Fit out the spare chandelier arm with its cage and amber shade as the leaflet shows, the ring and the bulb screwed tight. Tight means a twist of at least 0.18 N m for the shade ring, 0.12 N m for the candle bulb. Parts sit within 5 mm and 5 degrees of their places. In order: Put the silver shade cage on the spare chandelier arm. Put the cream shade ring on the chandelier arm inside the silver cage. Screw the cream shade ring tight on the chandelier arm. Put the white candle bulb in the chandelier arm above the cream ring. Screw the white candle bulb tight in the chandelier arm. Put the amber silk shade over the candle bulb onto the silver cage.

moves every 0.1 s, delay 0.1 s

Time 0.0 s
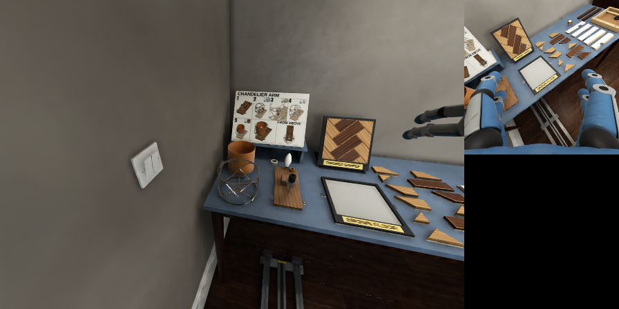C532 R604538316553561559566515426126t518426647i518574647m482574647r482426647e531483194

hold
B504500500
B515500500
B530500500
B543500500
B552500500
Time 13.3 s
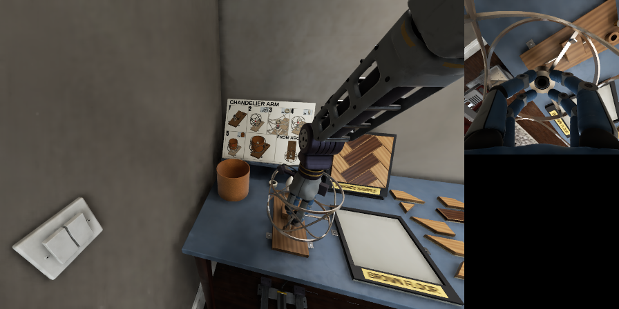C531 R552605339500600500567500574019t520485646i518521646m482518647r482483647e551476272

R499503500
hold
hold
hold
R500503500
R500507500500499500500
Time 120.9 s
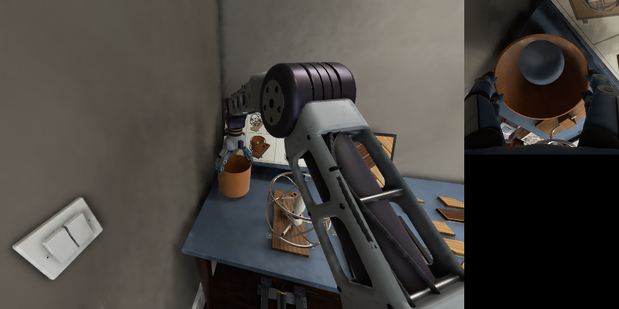C531 R503606404500600500586500551126t519422644i518578644m482578644r482423644e527514317

hold
R500498500
R501486498
R503473496
R505460494
R505452493499501500500
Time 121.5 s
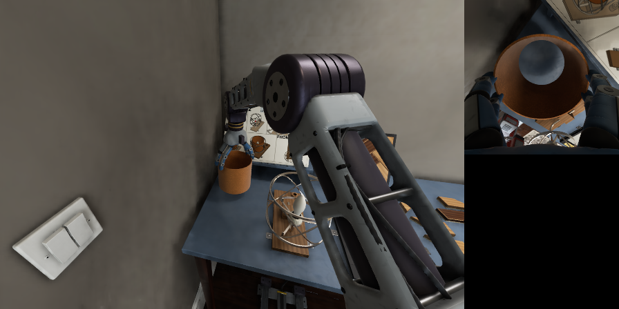C531 R504596403500600500586500551126t519421644i518578644m482577644r482423644e528510314

R505448492t498525507i501464508m501466508r501536508
R506449493
R506449492
R505449492500501500500
R505449492
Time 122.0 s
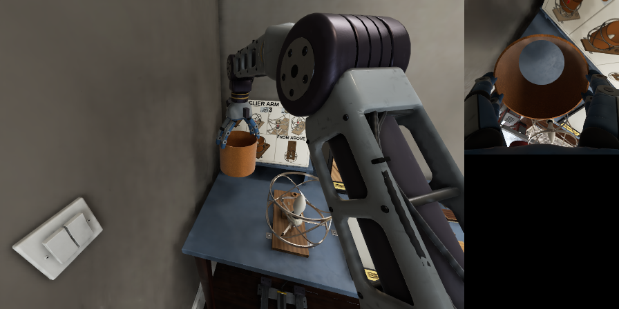C531 R507567398500600500587500549126t519421644i518578644m482578644r482423644e531501307

R506449492
R508450490
R511453486500501500500
R517463477500502500500
R524474468499503500500
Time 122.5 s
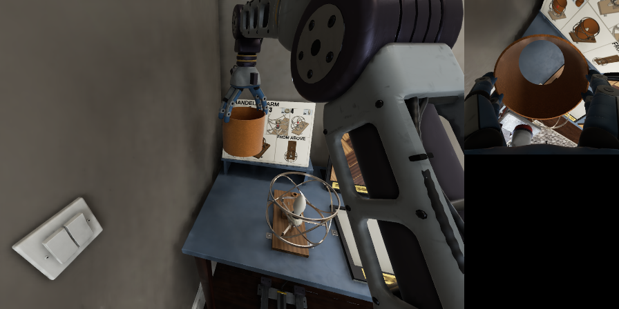C531 R512543393500600500588500548126t519422644i518578644m482578644r482423644e533497303

R528486462499504500500i501464508m501466508r501535508
R530495460500504500500
R531498458500505500500
R531500459500505499500
R531500459499505499500t499526507i501464508m501466508r501535508
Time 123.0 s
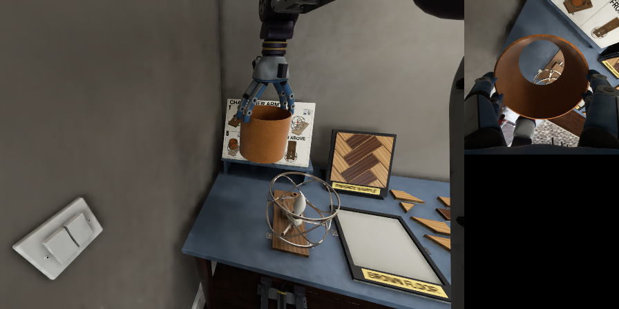C531 R527538371500600500591500541126t519421644i518578644m482578644r482423644e542480280

R531499458499505500500i501464508m501466508r501535508
R531499458500506500500i501464508m501466508r501535508
R531500459500507500500i501464508m501466508r501535508
R530508461499507500500i501464508m501466508r501535508
R527517465499506499500i501464508m501466508r501535508
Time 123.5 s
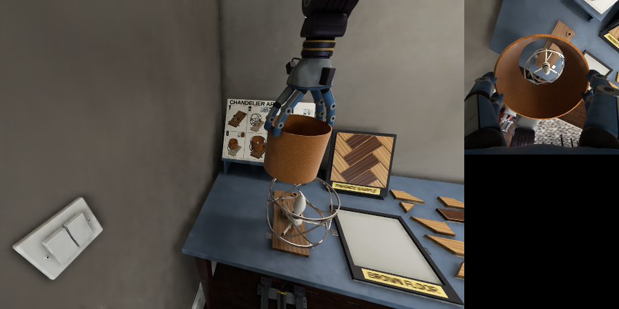C531 R544539348499600500595500530126t519422644i518578644m482578644r482423644e549472256

R518531475500505499500i501464508m501466508r501535508
R509543487i501464508m501466508r501535508
R504550496i501465508m501466508r501535508
R502550499i501465508m501466508r501535508
R500542500i501465508m501466508r501535508
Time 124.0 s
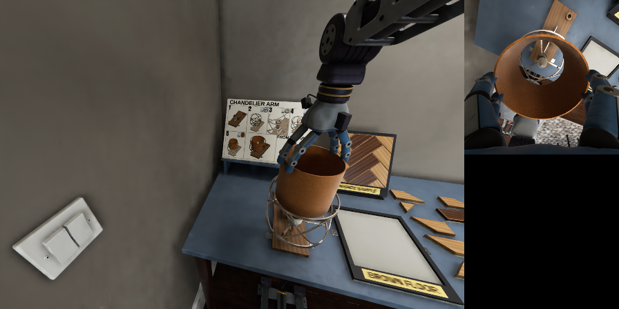C531 R551560339500600500597500525126t519422644i518578644m482578644r482423644e550470248

R499532500i501465508m501466508r501535508
R500521500i501465508m501466508r501535508
R500513500i501465508m501466508r501535508
R500505500500501500500i501465508m501466508r501535508
Ri501465508m501466508r501535508
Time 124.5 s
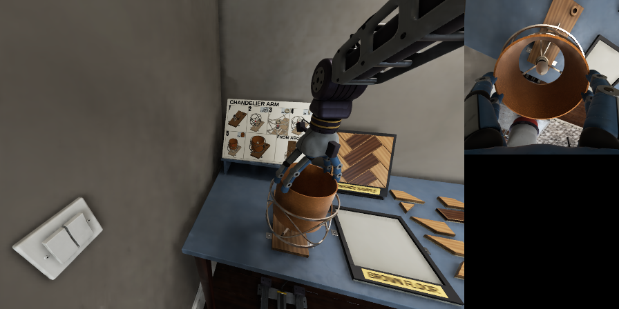C531 R551574339500600500597500525126t519422644i518578644m482578644r482423644e550471253

R500499500500500500500i501465508m501466508r501535508
Ri501465508m501466508r501535508
R500501500i501465508m501466508r501535508
R501507500i501465508m501466508r501535508
R501513500i501465508m501466508r501535508
R500515500i501465508m501466508r501535508
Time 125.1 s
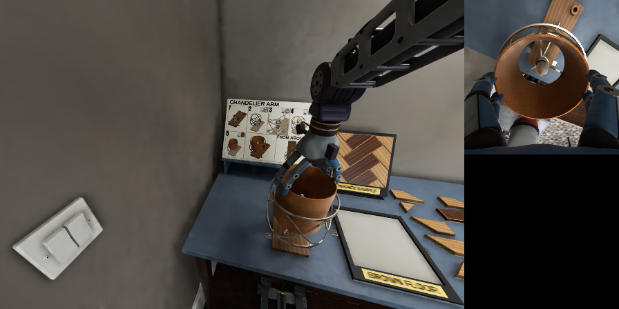C531 R552576339500600500597500525126t519422644i518578644m482578644r482423644e550471254

R500513500i501465508m501466508r501535508
R500511501i501465508m501466508r501535508
R500509500i501465508m501467508r501535508
R500506500t499527507i501465508m501467508r501535508
R500503500i501465508m501467508r501535508
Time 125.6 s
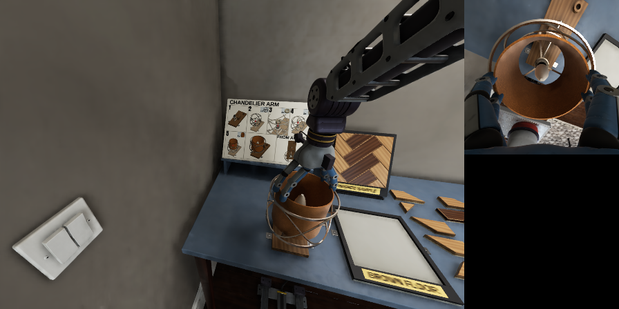C531 R552582339500600500597500525126t519422644i518578644m482578644r482423644e550472257

Ri501465508m501466508r501535508
Ri501465508m501466508r501535508
R500500500i501465508m501467508r501535508
Ri501465508m501467508r501535508
Rt499520506i501474507m501475507r501526507
Rt500507502i500491503m500492503r500509503
Rt500499500i500501500m500501500r500499500
hold
Rt500499500i500499500m500500499r500499500
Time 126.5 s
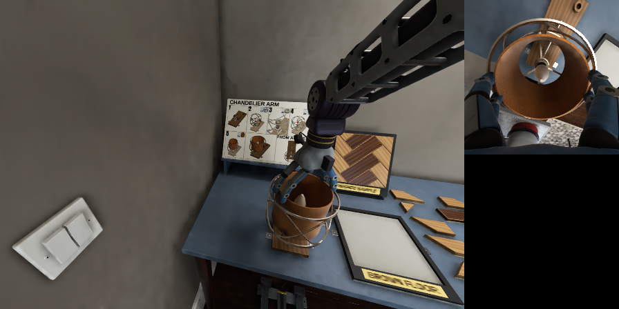C531 R552582339500600500597500525126t519420643i518581643m482580643r482421643e550472258

Rt500500499i500500499r500500499
Rt500498498i500502498m500502498r500498498
Rt500492494i500507495m500508495r500493494
Rt499491494i500508494m500510493r500490493
Rt499495497i500505497m500507496r500492496
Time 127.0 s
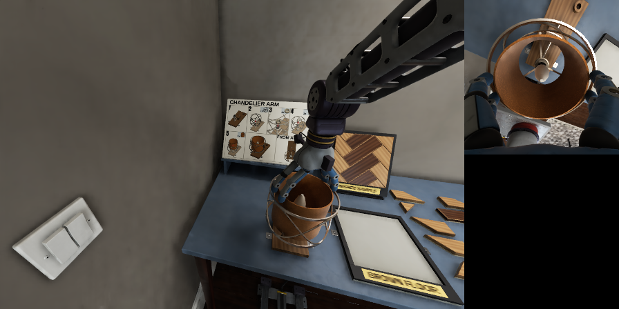C531 R552582339500600500597500525126t519415639i518584640m482584640r482417640e550472258

Rm500502499r500497499
R500494500t500501501i500500501
R500486499
R500472496m500499501r500501501
R500461492
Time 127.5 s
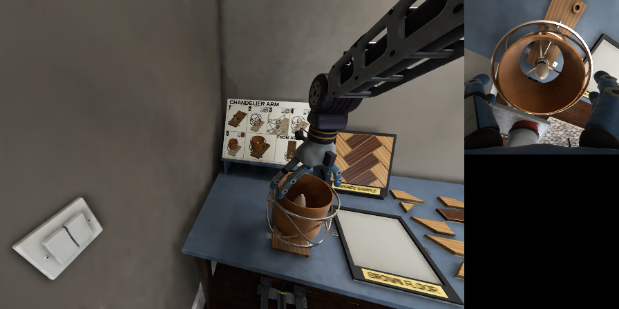C531 R552576338500600500597500525126t518412638i518588638m482588638r482412638e550471254

R500457485
R499459481
R499465482
R500475485
R500487491
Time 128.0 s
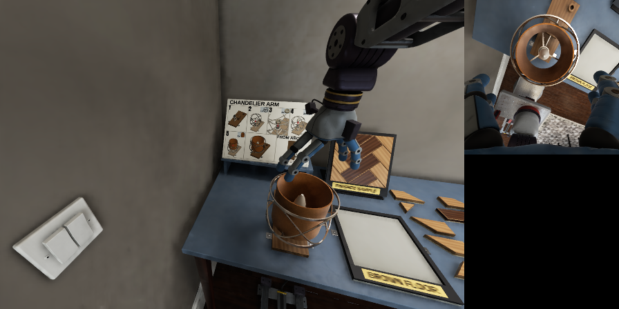C531 R551556330500600500597500525126t518412638i518588638m482588638r482412638e550469238

hold
hold
R500500500
hold
hold
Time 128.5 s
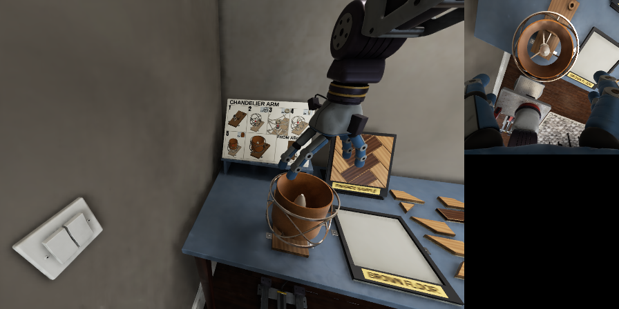C531 R551555329500600500597500525126t518412638i518588638m482588638r482412638e550469238

hold
hold
hold
hold
hold
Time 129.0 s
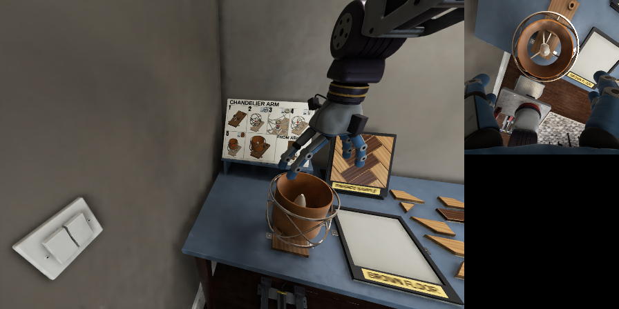C531 R551555329500600500597500525126t518412638i518588638m482588638r482412638e550469238

done
